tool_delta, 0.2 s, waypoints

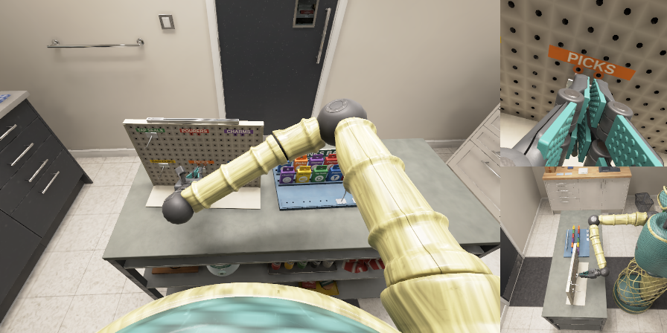R -194 631 555, 2 42 91, 100 0 -2, 3. Base. Camera 792, 0 73 69, 100 0 0

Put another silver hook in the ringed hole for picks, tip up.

R502500504500500500497 B500500500
